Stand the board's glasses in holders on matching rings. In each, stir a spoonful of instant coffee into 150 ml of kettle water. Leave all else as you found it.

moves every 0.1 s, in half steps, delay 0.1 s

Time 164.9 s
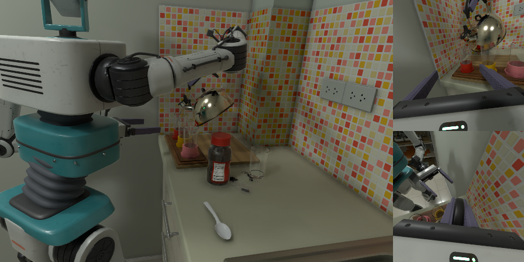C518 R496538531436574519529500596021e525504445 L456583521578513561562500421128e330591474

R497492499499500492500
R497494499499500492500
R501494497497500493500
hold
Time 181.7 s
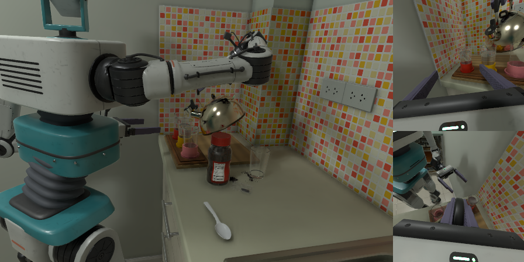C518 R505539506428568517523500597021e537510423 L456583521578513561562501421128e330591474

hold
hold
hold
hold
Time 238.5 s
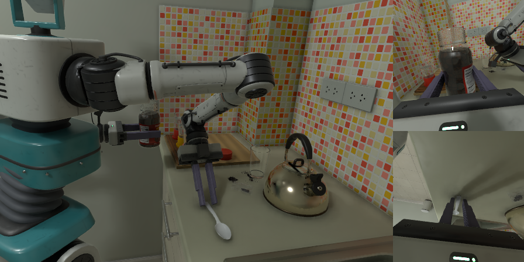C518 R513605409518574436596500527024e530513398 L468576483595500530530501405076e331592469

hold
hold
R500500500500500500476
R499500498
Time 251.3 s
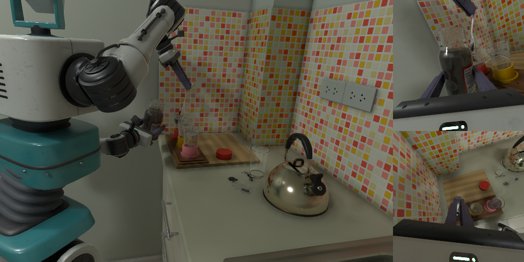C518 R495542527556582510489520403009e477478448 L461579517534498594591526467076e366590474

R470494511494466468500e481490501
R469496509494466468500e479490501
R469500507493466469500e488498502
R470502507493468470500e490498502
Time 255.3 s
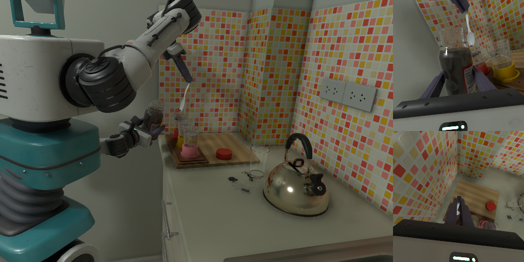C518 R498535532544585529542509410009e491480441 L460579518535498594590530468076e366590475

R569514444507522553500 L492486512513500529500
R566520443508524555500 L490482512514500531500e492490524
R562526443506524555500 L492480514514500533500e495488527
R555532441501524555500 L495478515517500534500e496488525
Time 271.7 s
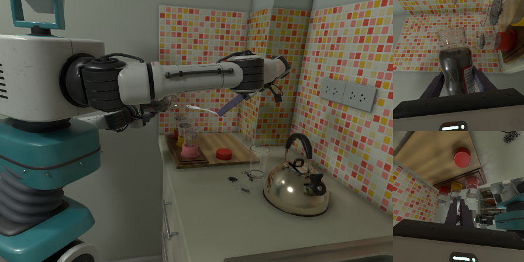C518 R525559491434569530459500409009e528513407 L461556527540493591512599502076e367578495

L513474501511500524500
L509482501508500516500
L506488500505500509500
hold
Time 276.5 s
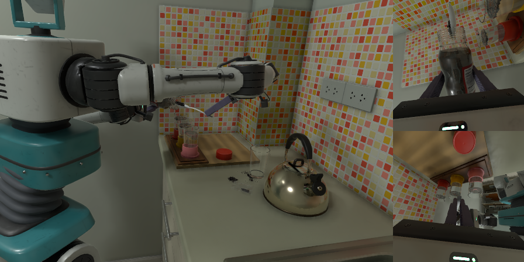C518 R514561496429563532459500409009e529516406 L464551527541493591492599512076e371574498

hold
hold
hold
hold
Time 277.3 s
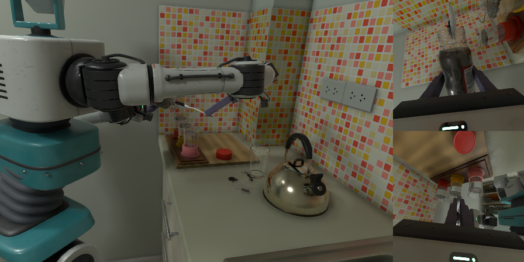C518 R514561496429563532459500409009e529516406 L464551527541493591492599512076e371574498

hold
hold
hold
hold
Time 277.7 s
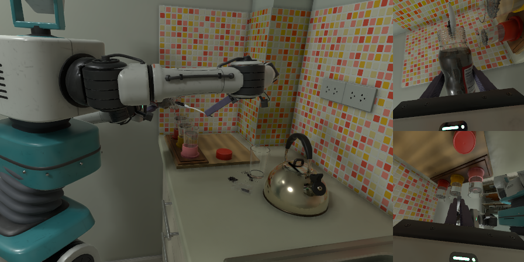C518 R514561496429563532459500409009e529516406 L464551527541493591492599512076e371574498

hold
hold
hold
hold
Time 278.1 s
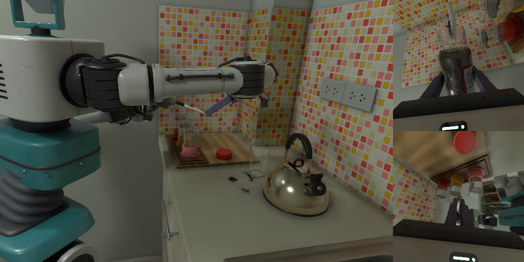C518 R514561496429563532459500409009e529516406 L464551527541493591492599512076e371574498

hold
hold
hold
hold
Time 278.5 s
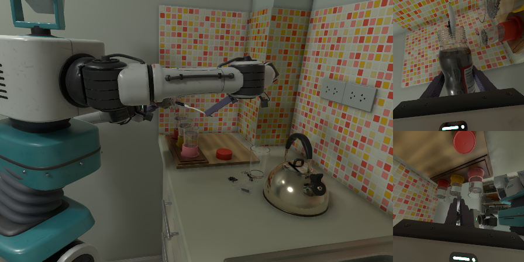C518 R514561496429563532459500409009e529516406 L464551527541493591492599512076e371574498

hold
hold
hold
hold
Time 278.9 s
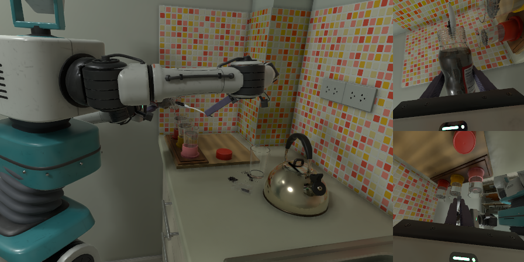C518 R514561496429563532459500409009e529516406 L464551527541493591492599512076e371574498

hold
R507500497
R514500493499500498500
R524502485499498496500
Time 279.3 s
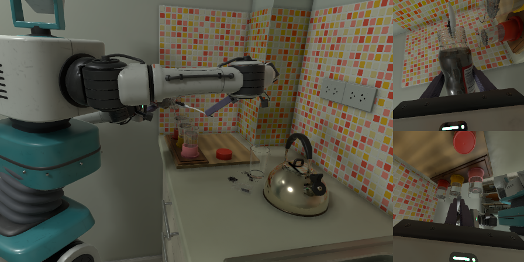C518 R514561495429563532459500409009e529516407 L464551527541493591492599512076e371574498

R531504475498496494500
R535510468498496494500
R535514461498494494500 L497500499497500499500
R533518456498492494500e502494495 L493508498495500493500
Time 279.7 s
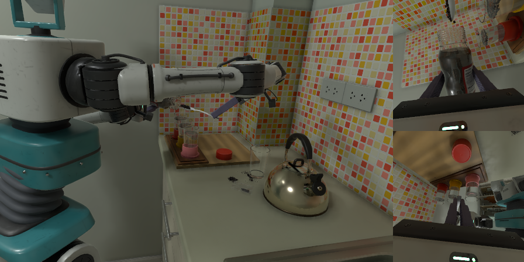C518 R521562491431566530461500408009e529516406 L464551527541493591492599511076e371574498

R530522455498490494500 L489514500491500486500e489508493
R527520458498490494500 L485522499486500480500e483512489
R525516459497490493500 L482528496481500473500e479518484
R522506466494492485500 L481534494478500470500
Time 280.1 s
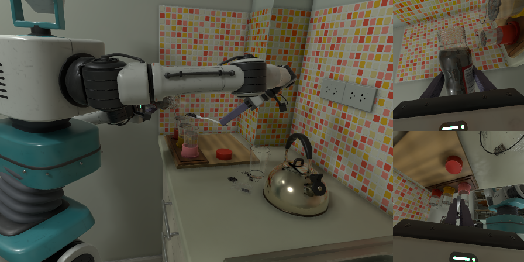C518 R528566481432569524467500406009e529515404 L462554527541495591502600504076e369576497

R516492479493492477500 L483532494478502470500
R504480492491492469500 L485532493478502470500
R496468501490494461500 L486532492477502468500
R489462506488496457500 L489530489477502468500e478516482
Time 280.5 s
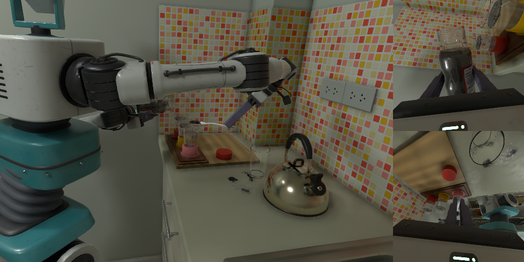C518 R531565476443580516473501404009e529510402 L458562526541501591525596487076e363582492

R484460508489496459500 L491528488477504468500
R479464512491494459500 L496528489478504470500
R475464514490492457500 L498528488478504470500
R473466512491492459500 L499524485479504467500
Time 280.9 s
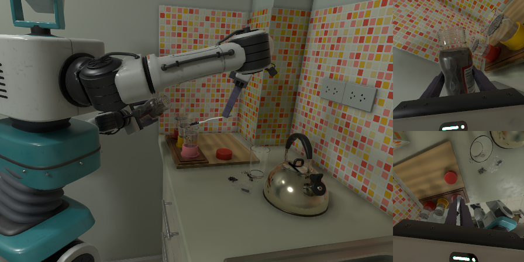C518 R528557478472596508477501403009e527499400 L456569523545506589547583470076e358585487

R471466513495490457500 L501522485479506467500e477510485
R469468514499486458500 L503522484479506467500e479508489
R467470514502482459500 L504522482480506469500e479510484
R466472513504478460500 L506522483482506468500e479510484
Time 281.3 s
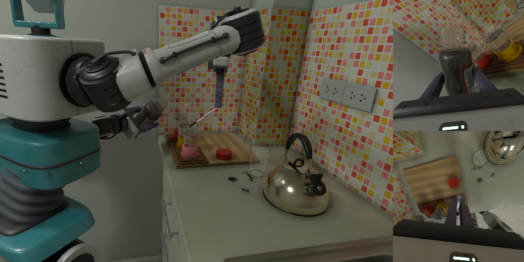C518 R522549481505600503486504401009e523489404 L457574520550509586565563456076e353588483

R466472511506476459500 L508520482481506466500e479508484
R462476508506476459500 L508518482481508466500e479508484
R460480506505476457500 L508516482481508466500e480508486
R456484503505476457500 L509518479481508466500e482506485
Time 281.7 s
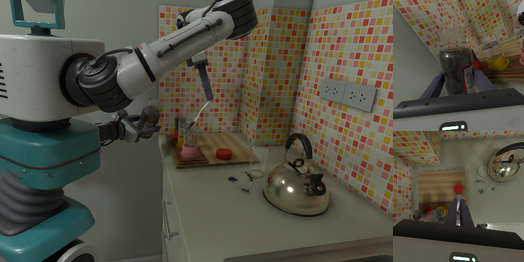C518 R514543483536593511506510401009e518481406 L458579516557507582575537445076e349590480

R458488501506476459500e473474525 L511516479484508468500e486506484
R456492497506476459500 L510516481485506471500e489504487
R454496496506476459500 L508512486488506474500
R455500493504478460500 L505508490491504482500
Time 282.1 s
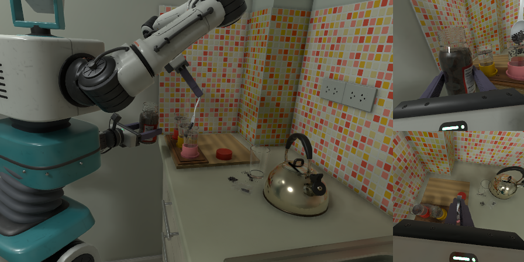C518 R504541484561576525528509404009e512474412 L461583512562503578578511438076e346591476

R459504494503480463500 L502504495494502489500
R467506493503484469500 L503500497
R476506494504488477500
R486504497501492487500
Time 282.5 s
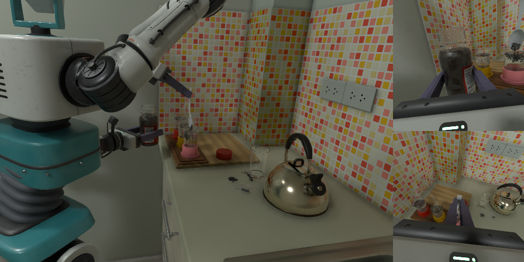C518 R495541482575555538544502410009e501469422 L461584510564500577577500436076e345592475

R495502498
R499500498499500498500
R499500498
hold
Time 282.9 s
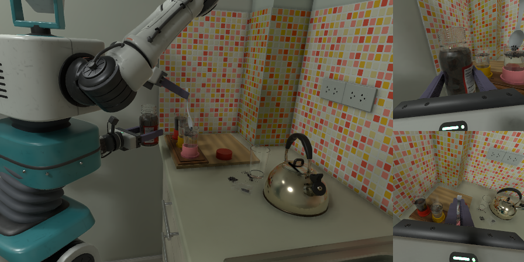C518 R493542482577549541547500412009e499469425 L461584510564500577577500436076e345592475

hold
R500500500
hold
hold
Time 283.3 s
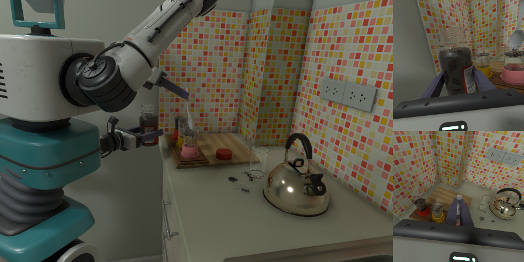C518 R493542482577549541547500412009e498469425 L461584510564500577577500436076e345592475

hold
hold
hold
hold
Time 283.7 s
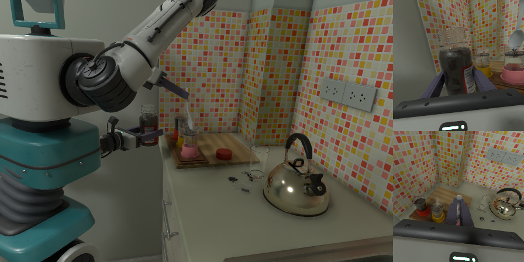C518 R493542482577549541547500412009e498469425 L461584510564500577577500436076e345592475

hold
hold
hold
hold
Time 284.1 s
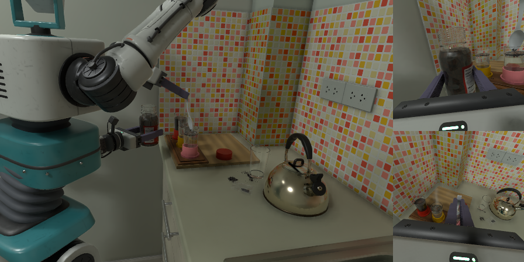C518 R493542482577549541547500412009e498469425 L461584510564500577577500436076e345592475

hold
hold
hold
hold
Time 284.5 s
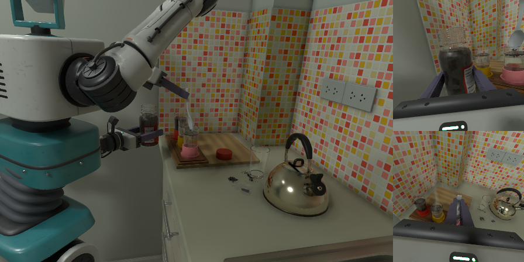C518 R493542482577549541547500412009e498469425 L461584510564500577577500436076e345592475

hold
hold
hold
hold
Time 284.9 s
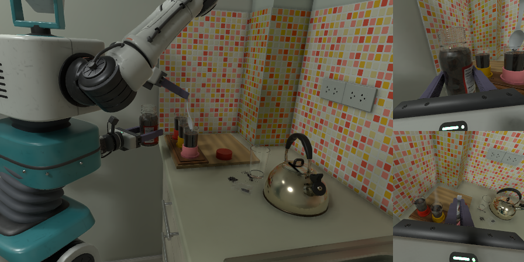C518 R493542482577549541547500412009e498469425 L461584510564500577577500436076e345592475

hold
hold
hold
hold
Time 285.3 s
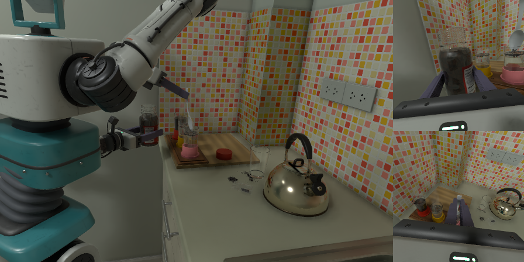C518 R493542482577549541547500412009e498469425 L461584510564500577577500436076e345592475

hold
hold
hold
hold
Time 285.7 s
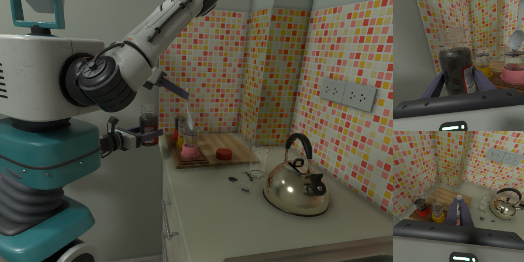C518 R493542482577549541547500412009e498469425 L461584510564500577577500436076e345592475

hold
hold
hold
hold
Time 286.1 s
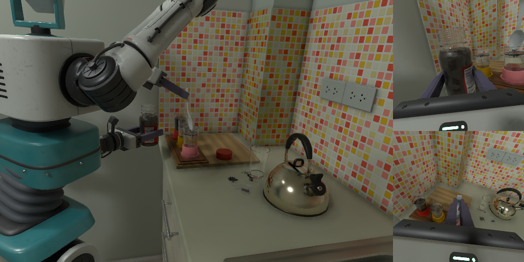C518 R493542482577549541547500412009e498469425 L461584510564500577577500436076e345592475

hold
hold
hold
hold
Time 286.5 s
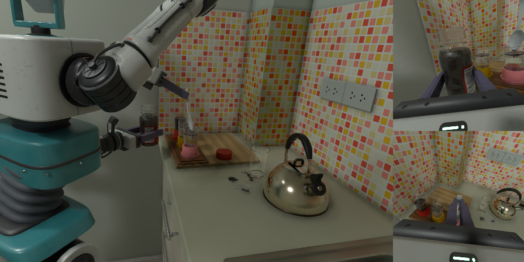C518 R493542482577549541547500412009e498469425 L461584510564500577577500436076e345592475

hold
R503494501499500503500
R505488502498498505500
R510480505495498510500 L500498500
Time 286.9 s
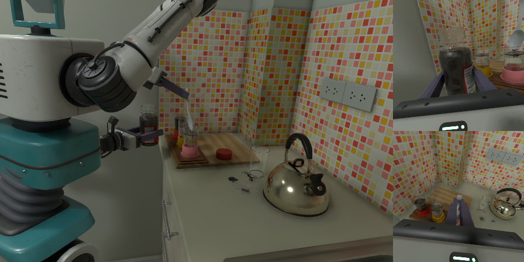C518 R493541482576550541547500412009e499469424 L461584510564500577577500436076e345592475

R515474505491500516500
R519474495483500517500
R520478484474496516500
R519490465464490513500
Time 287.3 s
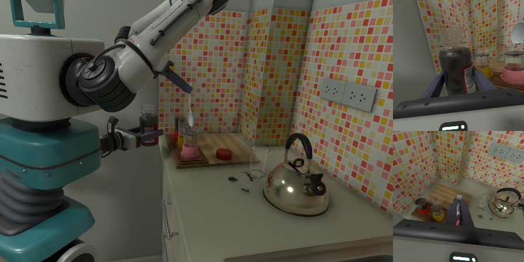C518 R496537483571559538548499412009e505469415 L461584510564500577577500436076e345592475

R516506447455486512500
R517522432450482510500e524512461
R516536423446478509500e523516466
R516550422444476510500
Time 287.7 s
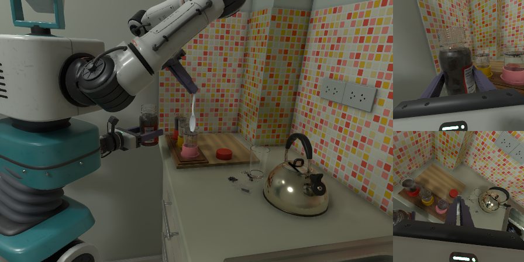C518 R501537471561577521558476422009e512471405 L461584510564500577577500436076e345592475

R514560422445476514500 L500498500499500498500
R514566422448476515500
R514570422451476516500
R515574426451476518500
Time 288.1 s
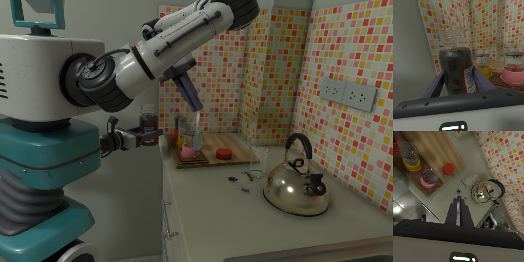C518 R504548456552586500572457446009e518478400 L461584510564500577577500436076e345592475

R514576429455478521500
R512576429457478522500e521542488
R512576429457476522500e518540491
R510576430459476526500e520546490
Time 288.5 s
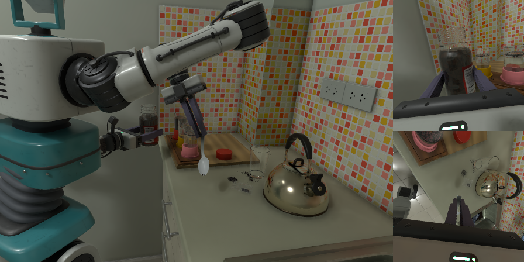C518 R507567438539588474587455481009e524489397 L461584510564500577577500436076e345592475

R513574431461478527500e518548491
R513574431462478529500e516546492
R513572431462478531500e512544493
R512568436466480530500
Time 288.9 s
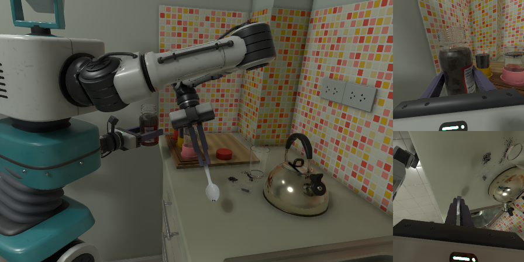C518 R510584422527583452596474509009e528499395 L461584510564500577577500436076e345592475

R509562445471482526500
R507556461479488518500e508542504
R504548475487492511500e506542504
R502538489496496506500e503530503
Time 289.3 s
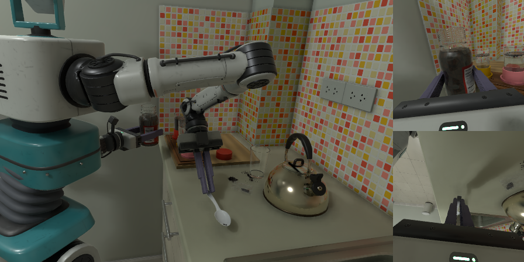C518 R512598410519575437597497525009e530509396 L461584510564500577577500436076e345592475

R501526497
R500516500
R498508501500500500516
hold
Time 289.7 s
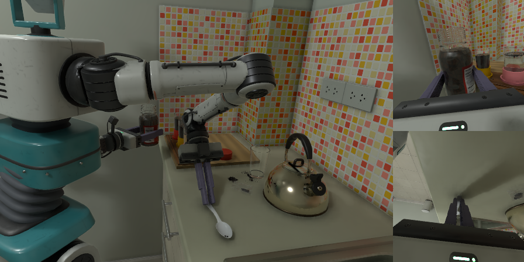C518 R513605408518574436596500527009e531513396 L461584510564500577577500436076e345592475

R500500500
hold
hold
hold
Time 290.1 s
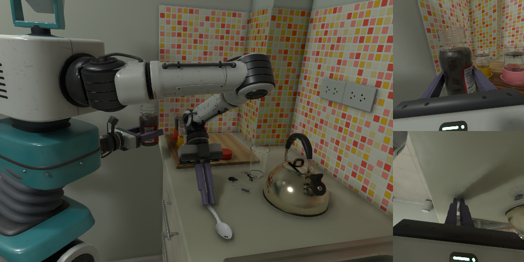C518 R513605408518574435596500527009e531513397 L461584510564500577577500436076e345592475

hold
hold
hold
hold
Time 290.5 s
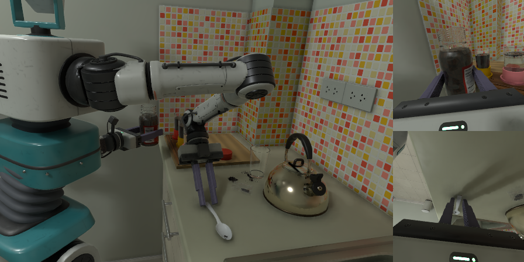C518 R513605408518574435596500527025e531513397 L461584510564500577577500436076e345592475

hold
hold
hold
hold
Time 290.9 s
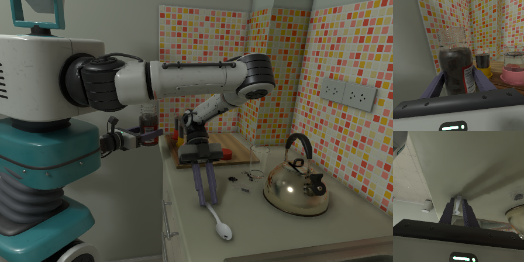C518 R513605408518574435596500527025e531513397 L461584510564500577577500436076e345592475

hold
hold
hold
hold
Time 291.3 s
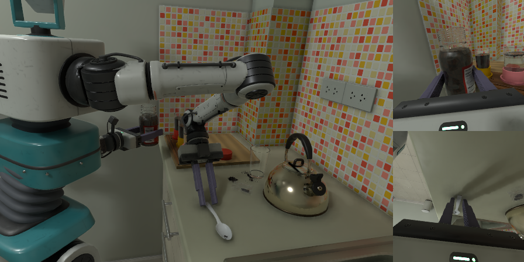C518 R513605408518574435596500527025e531513397 L461584510564500577577500436076e345592475

hold
hold
hold
hold
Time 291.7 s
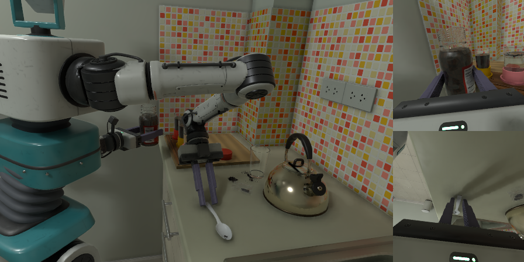C518 R513605408518574435596500527025e531513397 L461584510564500577577500436076e345592475

hold
hold
hold
hold
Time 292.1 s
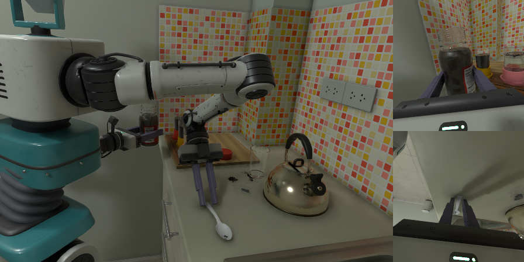C518 R513605408518574435596500527025e531513397 L461584510564500577577500436076e345592475

hold
hold
hold
hold
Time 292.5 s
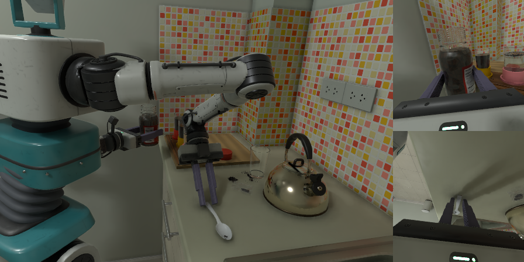C518 R513605408518574435596500527025e531513397 L461584510564500577577500436076e345592475

hold
hold
hold
hold
